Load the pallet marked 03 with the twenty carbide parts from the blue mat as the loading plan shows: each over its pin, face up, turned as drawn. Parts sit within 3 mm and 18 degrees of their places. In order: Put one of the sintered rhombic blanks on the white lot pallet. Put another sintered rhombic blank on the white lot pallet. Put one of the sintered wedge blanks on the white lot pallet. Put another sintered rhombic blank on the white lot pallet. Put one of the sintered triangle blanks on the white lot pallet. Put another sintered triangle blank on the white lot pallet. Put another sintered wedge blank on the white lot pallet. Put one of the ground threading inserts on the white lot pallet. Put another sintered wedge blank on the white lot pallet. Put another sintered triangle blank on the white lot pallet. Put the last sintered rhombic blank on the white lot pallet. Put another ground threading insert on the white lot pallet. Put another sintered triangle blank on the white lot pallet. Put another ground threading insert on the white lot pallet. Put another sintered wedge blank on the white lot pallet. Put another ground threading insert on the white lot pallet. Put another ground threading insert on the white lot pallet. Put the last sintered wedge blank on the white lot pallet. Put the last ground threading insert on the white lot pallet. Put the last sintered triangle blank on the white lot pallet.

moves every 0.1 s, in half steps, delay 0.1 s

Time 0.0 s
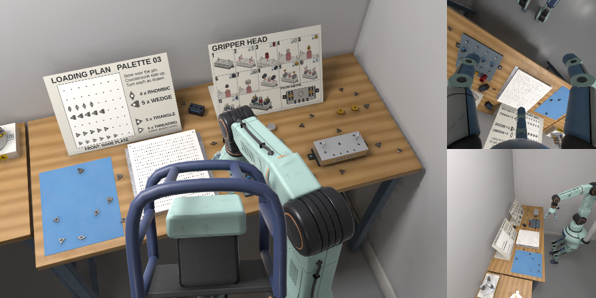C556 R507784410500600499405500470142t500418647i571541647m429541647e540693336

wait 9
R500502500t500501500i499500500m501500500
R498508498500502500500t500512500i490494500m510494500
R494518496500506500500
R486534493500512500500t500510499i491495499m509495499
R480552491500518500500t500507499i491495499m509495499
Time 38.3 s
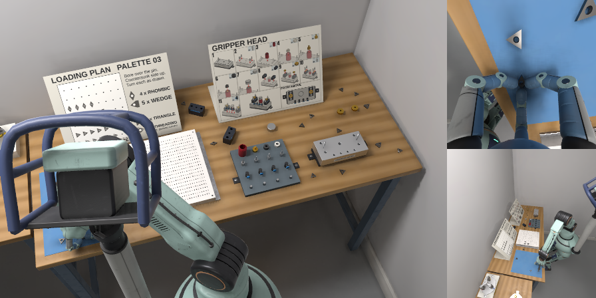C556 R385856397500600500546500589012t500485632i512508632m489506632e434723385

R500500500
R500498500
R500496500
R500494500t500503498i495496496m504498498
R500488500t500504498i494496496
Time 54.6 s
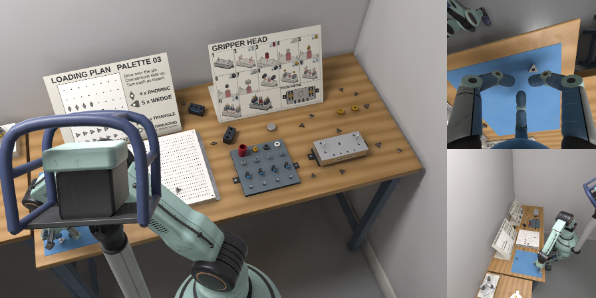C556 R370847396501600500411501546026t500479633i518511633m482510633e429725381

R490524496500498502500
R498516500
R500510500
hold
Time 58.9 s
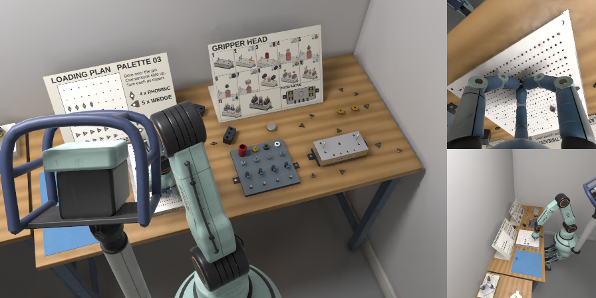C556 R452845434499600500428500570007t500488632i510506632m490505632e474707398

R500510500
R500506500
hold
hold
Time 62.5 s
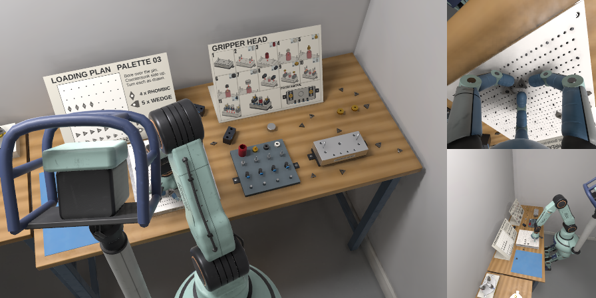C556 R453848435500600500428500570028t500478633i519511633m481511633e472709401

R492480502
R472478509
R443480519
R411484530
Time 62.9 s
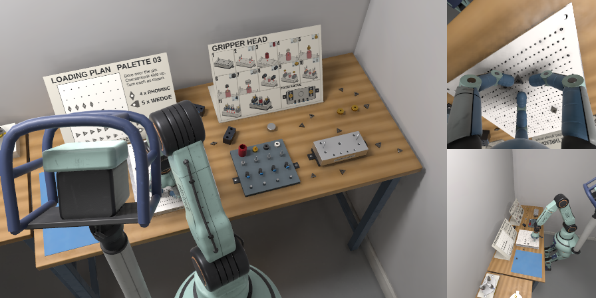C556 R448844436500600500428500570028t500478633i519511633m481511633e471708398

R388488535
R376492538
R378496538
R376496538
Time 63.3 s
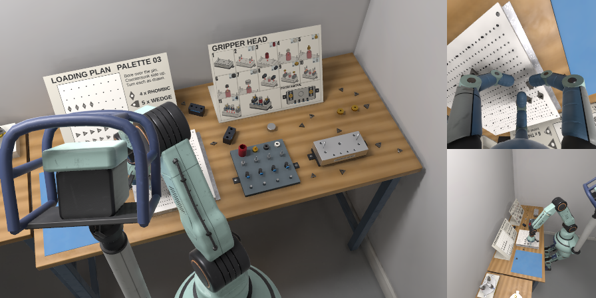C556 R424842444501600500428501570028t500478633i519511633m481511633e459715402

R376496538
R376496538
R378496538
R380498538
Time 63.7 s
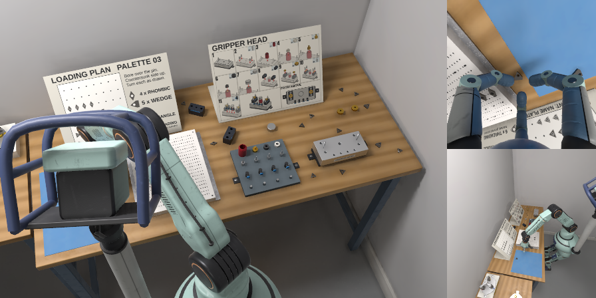C556 R400841451501600500428501570028t500478633i519511633m481511633e448724405

R384500537
R409502530
R437506521
R467510510
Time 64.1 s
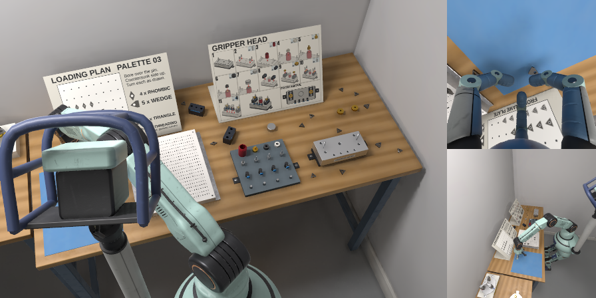C556 R376841458501600499428501570028t500478633i519511633m481511633e435740409

R490512504
R500510502
R500506502
hold
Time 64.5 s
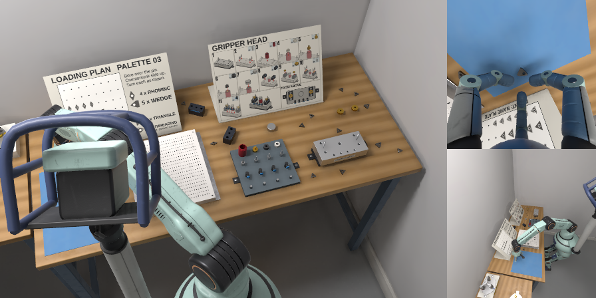C556 R371843460500600500428500570028t500478633i519511633m481511633e433746410

hold
R502502500
R500508500500496500500
R500516502500488500500
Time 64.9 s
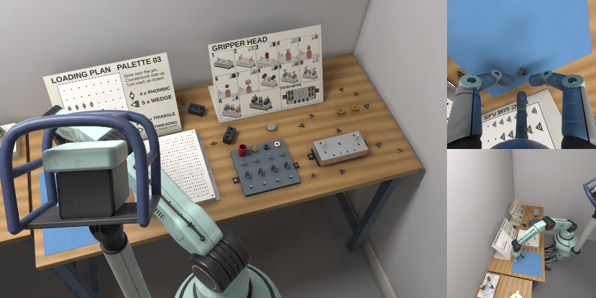C556 R371844460500600500428500569028t500478633i519511633m481511633e433746410

R500526504500480500500
R500534506500476500500
R500532504500484500500
R500522502500494500500
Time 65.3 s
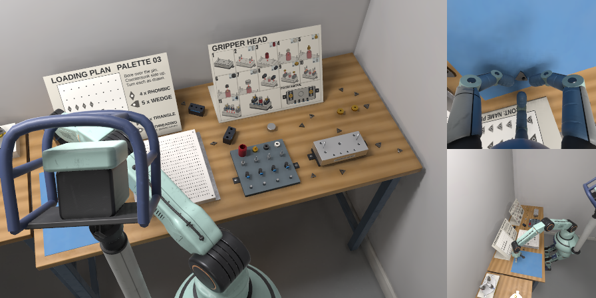C556 R371850461500600500419500558028t500478633i519511633m481511633e432749411

R500512500
R500506500
hold
hold
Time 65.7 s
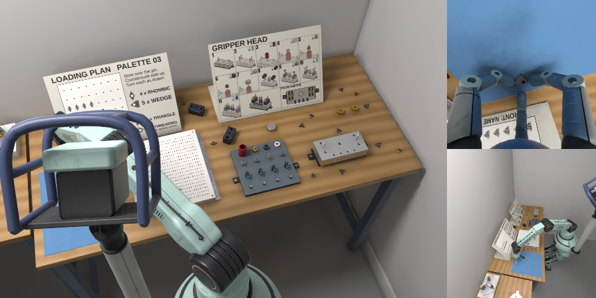C556 R371852461500600500418500557028t500478633i519511633m481511633e431751412

hold
R500508500t500506500i495497500m504497500
R500516500500502500500
R500518500m505497500
R500514500500502500500t500504500i495497500m505497500
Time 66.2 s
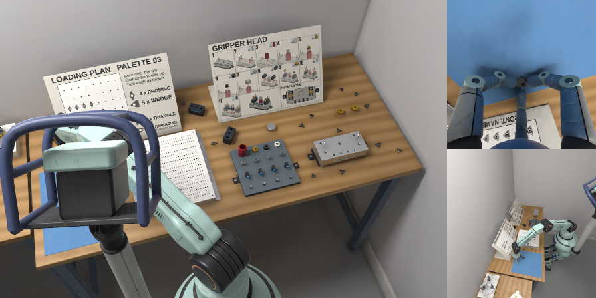C556 R371855461500600500419500558018t500484633i515509633m485509633e431753412

R500508500t500504500i495497500m505497500
Rt500499500m505497500
Rt500500499i499500499m501500499
Rt500502498i497498497m503498497
Rt500504498i495498497m504498497
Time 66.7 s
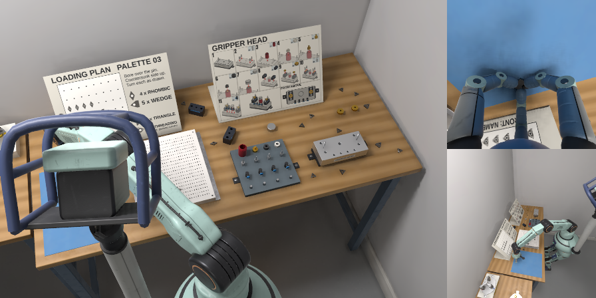C556 R371855461500600500419500559013t500484633i512507633m488506633e431753412

hold
Ri496498498
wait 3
R500498500
hold
R502496498
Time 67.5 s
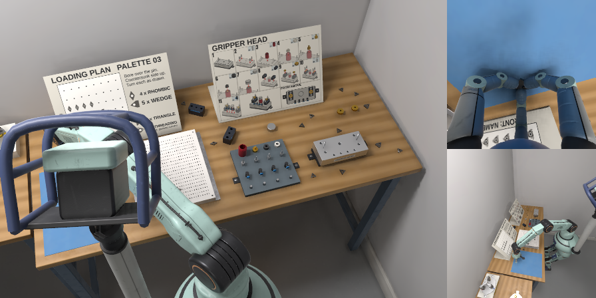C556 R371855461500600500419500559011t500486632i512506632m489506632e431753412

R502490498t500503498i496497497m504497497
R504482500500498500500i495497497m505497497
R522476497500490500500t500504497i494497496m506497496
R546472492500480500500
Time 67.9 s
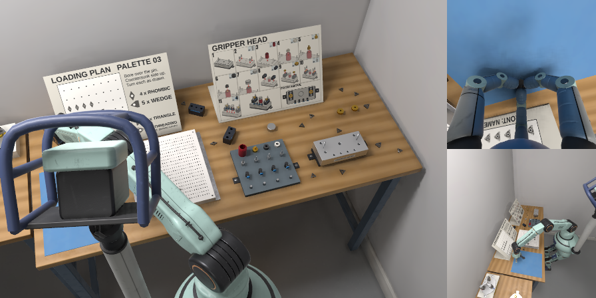C556 R372853460500600500418500557011t500486632i511506632m489506632e432749412

R579472486500468500500t500504498
R603476481500458500500
R615478479500452500500
R619480480500452498500
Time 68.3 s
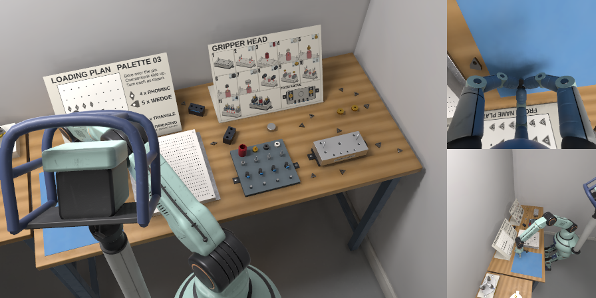C556 R391847457499600500406499534011t500486632i511506632m489506632e445731409

R621482480498452498500
R621484480498450498500
R617488479500450498500
R611494479500454498500
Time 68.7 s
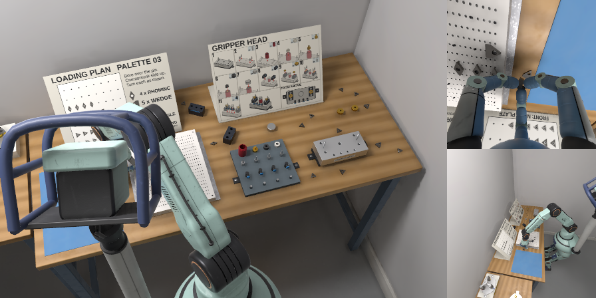C556 R417843453499600500400499497011t500486632i511506632m489506632e459718406

R585502484500466498500
R555510491500478498500
R526516495498488496500
R508514498
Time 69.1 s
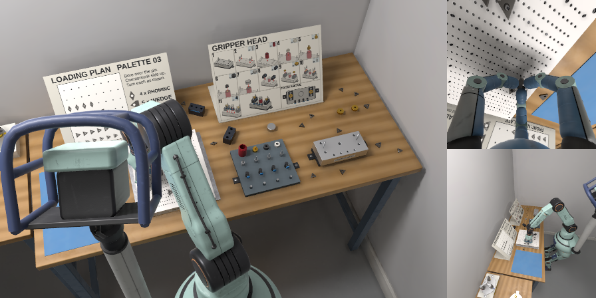C556 R433844450499600500403499475011t500486632i511506632m489506632e465714405

R500510500
R500506500
hold
Ri495496496m505496496
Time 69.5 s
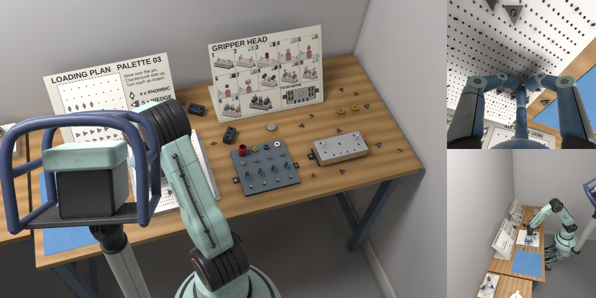C556 R434846450500600500404500473011t500486632i511506632m489506632e464715406

hold
hold
R498506502
R498510502
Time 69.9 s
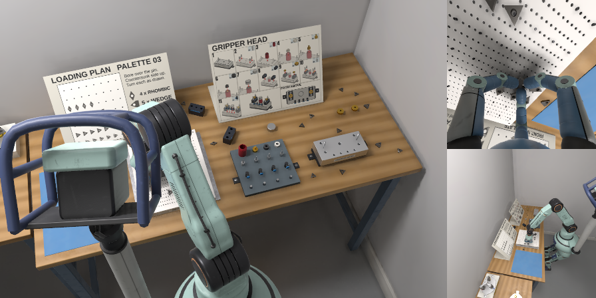C556 R434846450500600500404500473011t500486633i512506632m489506632e464715406

R498512502
R500510500
R500508500
hold
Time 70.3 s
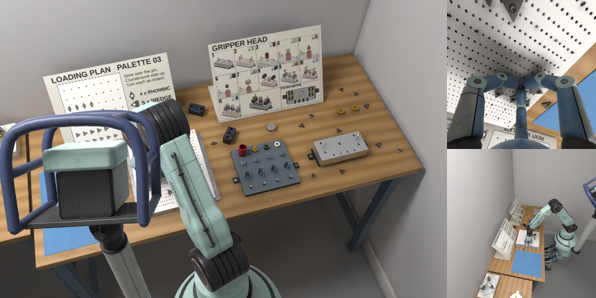C556 R434848450500600500404500473011t500486632i512506632m488506632e463717408

hold
R500500500
hold
hold
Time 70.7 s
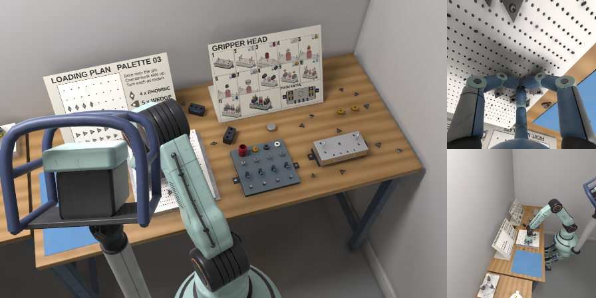C556 R434848450500600500404500473011t500486632i512506632m489506632e463717407

hold
Rt500503498i497498498m503498498
R500502500t500501500i499500500m501500500
R500504500t500498500i502501500m498501500
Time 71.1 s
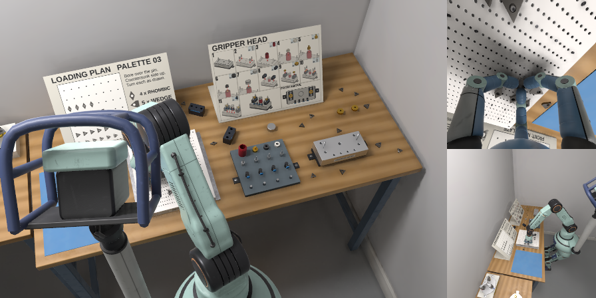C556 R434848450500600500404500473011t500486632i512506632m488506632e463717407

Rt500496500i504502500m496502500
Rt500492500i507504500m492504500
Ri506504500m493504500
Rt500493501m496503500
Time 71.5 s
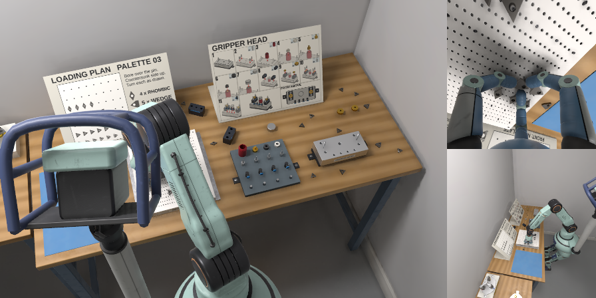C556 R433849450501600500404500473023t500480631i517509632m482509632e463717408

Ri502502501
Rt500496502
R500500500
R502494500
R502486500t500497502
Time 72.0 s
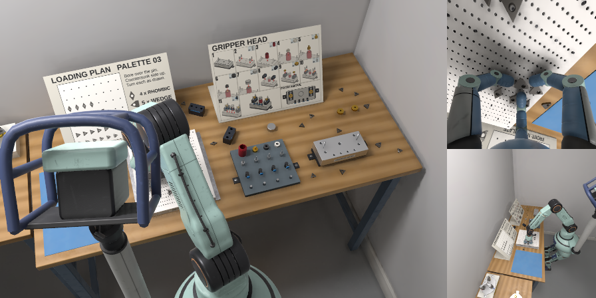C556 R433849450501600500404500473028t500478632i519511633m481511632e463717408

R512480501t500500501
R538478502500502502500t500502500
R568480501500504502500
R602484503500506500500t500502499
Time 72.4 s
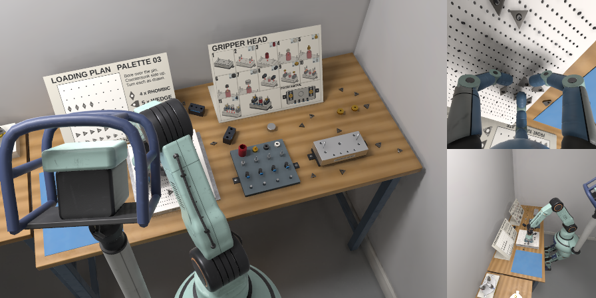C556 R437845450500600500404500474029t500476633i519511633m481511632e466714406

R624490504500508498500
R630494502500508498500
R632496502500508498500
R630498502500508498500
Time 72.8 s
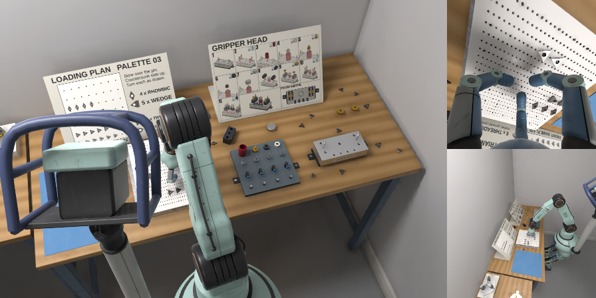C556 R462842451499600500402499479028t500478633i519511633m481511632e478709404

R630498502500508498500
R632498502500508498500
R632498502500508498500
R632498502500510498500
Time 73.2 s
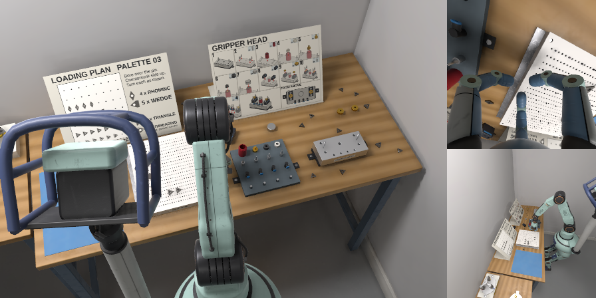C556 R491842452499600500401499485028t500478633i519511633m481511632e491707404

R632498502500510496500
R632498502498508496500
R630498502498508498500
R632498502500508498500
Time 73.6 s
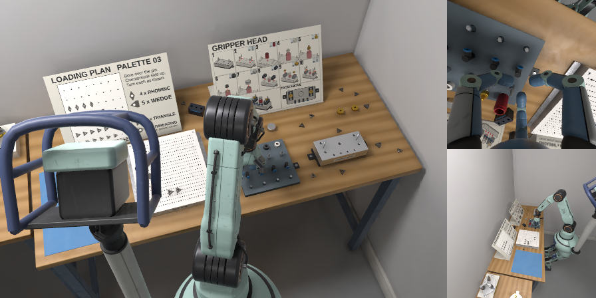C556 R519841453499600500400499492028t500478633i519511633m481511632e503708405

R634498502500508498500
R632498502500508498500
R630498502500508496500
R630500502500508496500
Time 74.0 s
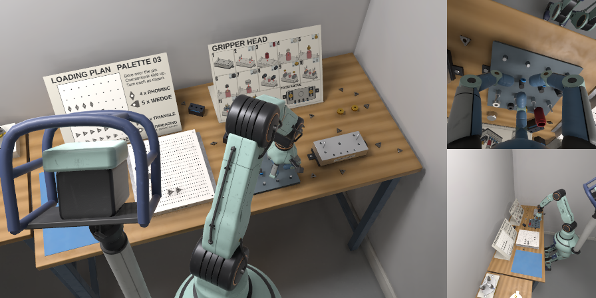C556 R548841453499600500400499498028t500478633i519511633m481511632e517712407

R620502502500508498500
R594504500
R562506501500504498500
R530510501
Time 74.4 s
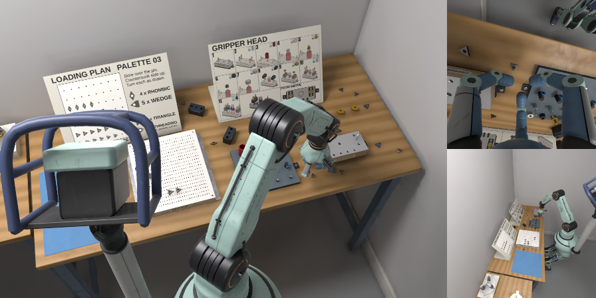C556 R573841454499600500400499503028t500478633i519511633m481511632e530719408

R510512500
R500510500
R500506500
hold
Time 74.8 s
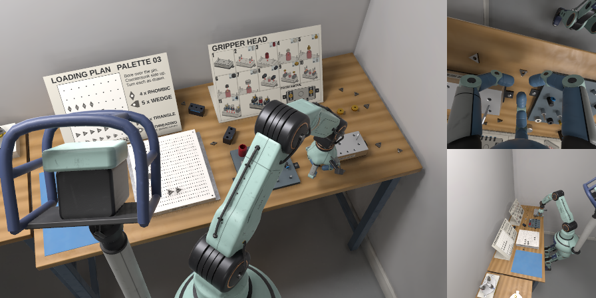C556 R577843454500600500400500504028t500478633i519511633m481511632e532721409

hold
hold
R498504500500494500500
R498508502500484500500
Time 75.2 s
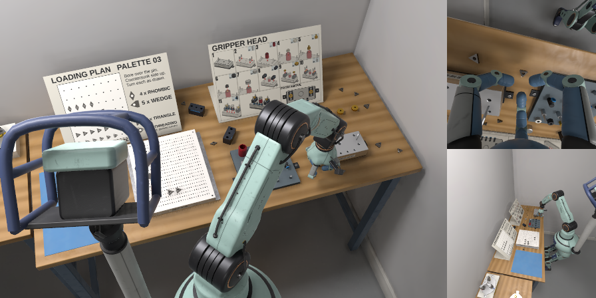C556 R577844454500600500400500502028t500478633i519511633m481511632e533721409

R496516502498472500500
R496522502498462500500
R494528502500460500500
R496528502502464500500
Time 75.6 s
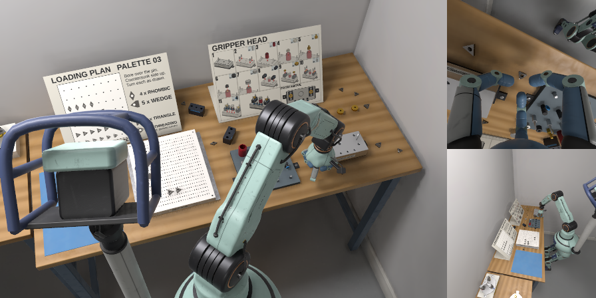C556 R576847454500600499402500480028t500478633i519511633m481511632e533723411

R498524502500480500500
R498518500500494500500
R500512500
R500506500
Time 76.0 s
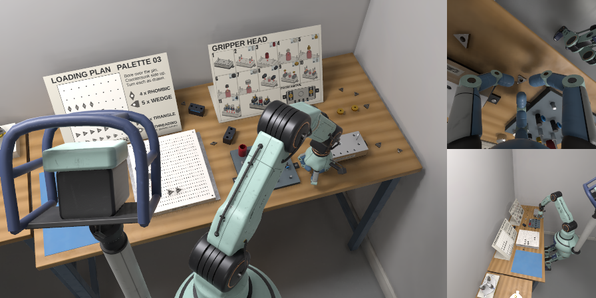C556 R575852455500600500405500468028t500478633i519511633m481511632e534726413

hold
hold
R500502500t500505500i496498500m504498501
R500506500t500502499i497498498m502499499
R500508500t500504500i497498500m503498500
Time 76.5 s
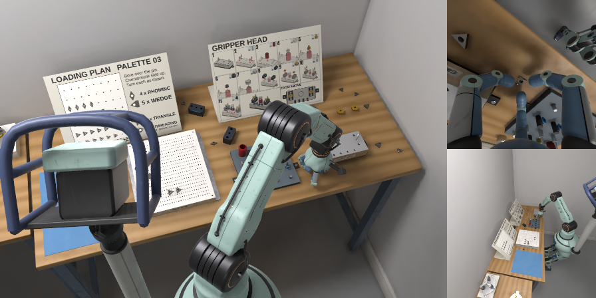C556 R576853455500600500405500468023t500481632i517510632m483510633e535726413

R500510500t500501500i498498499m502499499
R500512500t500499501i501500501m500500501
R500512500t500501499i497498499m503499499
R500512502t500500499i500501500m500500501
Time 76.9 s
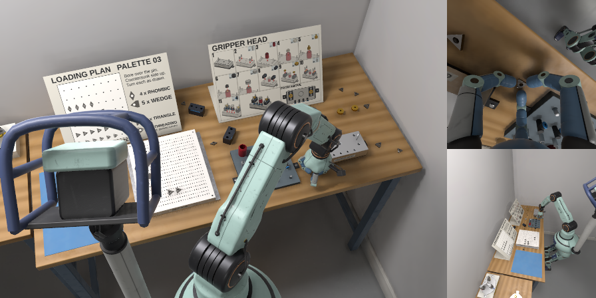C556 R576855455500600500405500468021t500481633i516509632m484509632e535727414

R500510502t500502499i497499499m503498499
R500500500t500504498i495497497m505497497
hold
Rt500504499i495497498m504498498
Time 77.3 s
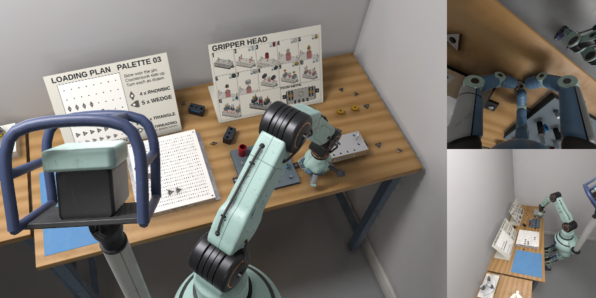C556 R576856455500600500405500468013t500485631i512507630m488507630e536728414

hold
Rt500502500m502499500
Rt500503500i497498499m503498499
hold
R500502500t500502500i498499499
R500506500t500503499i496498498m504497498
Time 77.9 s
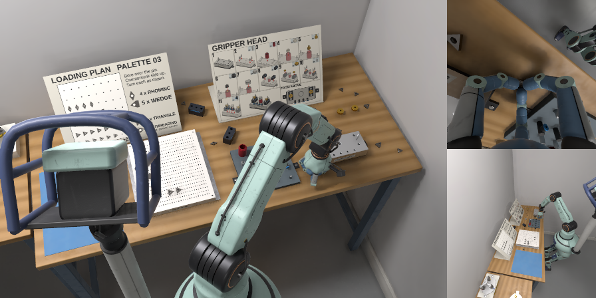C556 R576856455500600500405500468008t500487631i510506630m490506630e536728414

Rt500503498i496497497m504497497
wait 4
R500500500
hold
hold
hold
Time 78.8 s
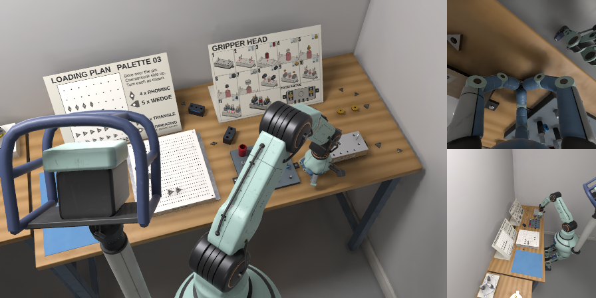C556 R576856455500600500405500468008t500487631i510506630m490506630e536728414

Rt500502499i496498498m504498498
R500502500t500501499i499499499m501499499
R500504500t500499500i501500500m499500500
Rt500497500i503502500m497502500
R500504500t500495500i505503500m495503500
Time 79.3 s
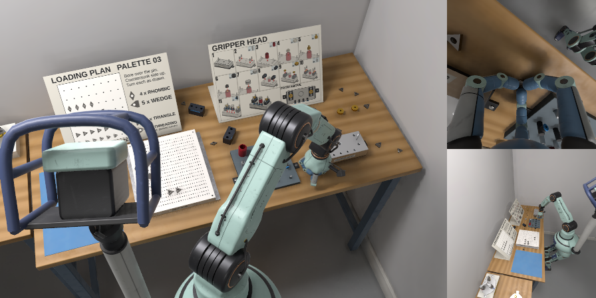C556 R576856455500600500405500468009t500487630i510506630m490506630e536728414

Rt500493501i506504501m494504501
Rt500495502i506503502m495503502
Rt500496502
Rt500497502i504502502m497501502
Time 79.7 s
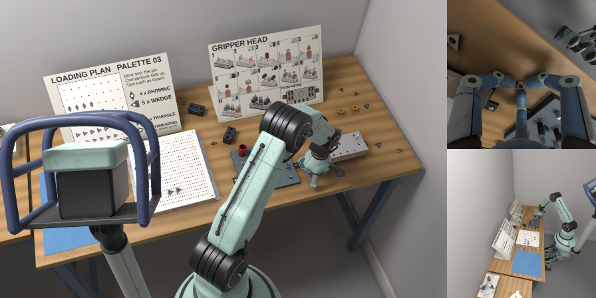C556 R576856455500600500405500468022t500480631i516509631m484509631e536728415

R500500500t500497502i503502502m497501502
R500498500t500497502i503502502
R500492500t500498502i502502502m498502502
R500486500
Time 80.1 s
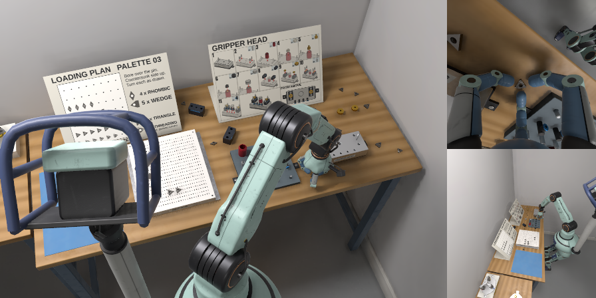C556 R576856455500600500405500468028t500478633i519511633m482510633e536728414

R500480500t500501500i499500500m501500500
R500478500t500502499i499499499m501499499
R500490498
R500504500
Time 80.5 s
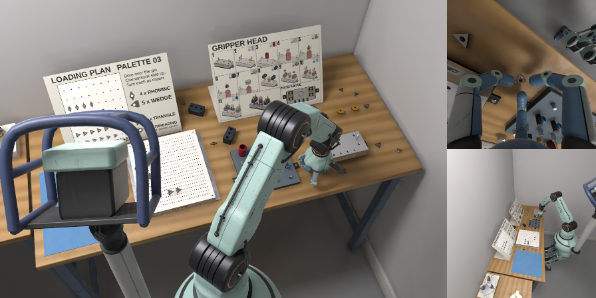C556 R575852455500600500405500468027t500478633i519511633m482511633e534726413

R500508500
R500506500
hold
hold
